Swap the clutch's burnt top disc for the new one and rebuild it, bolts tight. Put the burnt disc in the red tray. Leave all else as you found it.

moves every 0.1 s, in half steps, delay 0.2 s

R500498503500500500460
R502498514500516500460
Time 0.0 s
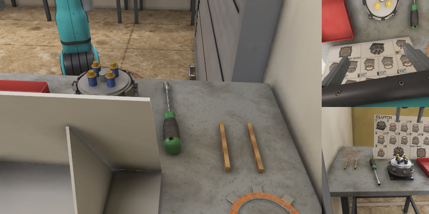C537 R461533350500600500600500503110

R506498534500542500460
R512502556500574500460
R516506576500600500460
R519516585500616500477
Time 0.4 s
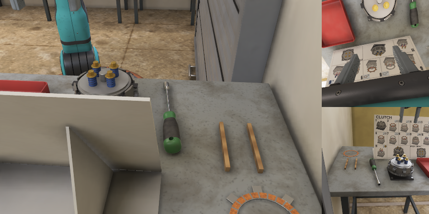C537 R462533353500600500600500491059

R520524589500624500500
R520536586500626500500
R518548580500628500500
R517560571500628500500
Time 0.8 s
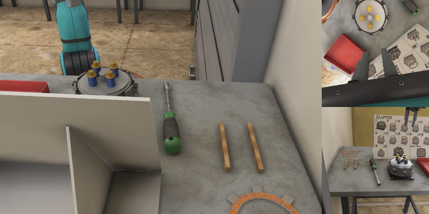C537 R464535364500600500581500442025

R513572560500628500500
R510580547500628500500
R506586534500628500500
R503580521500616500500
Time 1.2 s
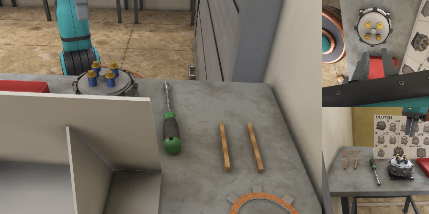C537 R468546376500600500517500401025

R501568513499598498500
R501548507499568498500
R501528504500540500500
hold
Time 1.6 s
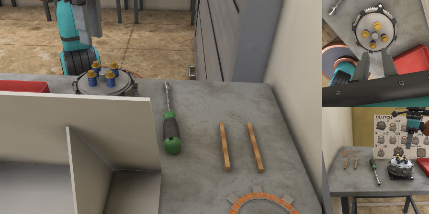C537 R468558379500600500457499410025

R498502501
hold
hold
hold
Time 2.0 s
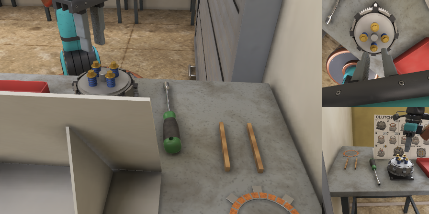C537 R468561379500600500446500416025

hold
hold
R498496504
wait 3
R500500503499500498491
R497518508499504498500
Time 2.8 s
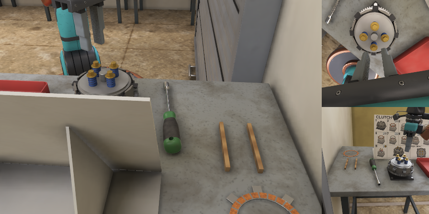C537 R468561380500600500446500416025

R495536515500506500500
R495550515502508499500
R498552510500508500500
R500548506
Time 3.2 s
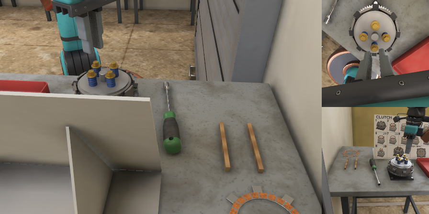C537 R468564381500600500445500417016

R500538503
hold
R498510501
hold
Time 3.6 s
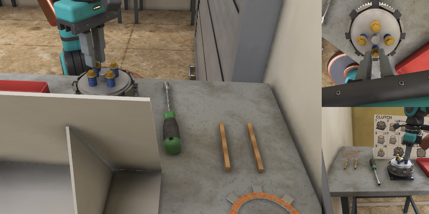C537 R468572382500600500442500418016

hold
R498502501500500500484
hold
hold
hold
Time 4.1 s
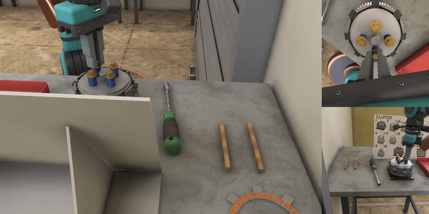C537 R468572381500600500442500418010

R500502503500498500500
R500500503500484500500
R500498503500468500500
R500496503500448500500
R498496501500434500500
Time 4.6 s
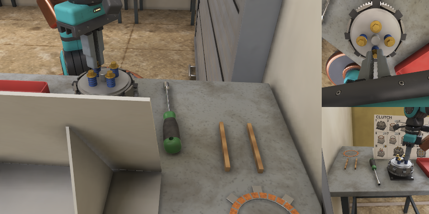C537 R468572381500600500445500416009

R498496501500430500500
R500496503500436500500
R500496503500456500500
hold
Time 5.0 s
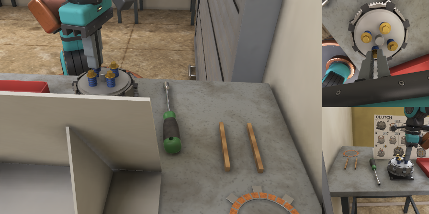C537 R468572381500600500476500403009

R500496503500490500500
hold
hold
hold
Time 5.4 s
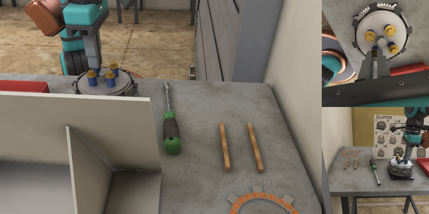C537 R468572381500600500490500400009

R500496503500500500516
hold
hold
hold
R498496501500502500491
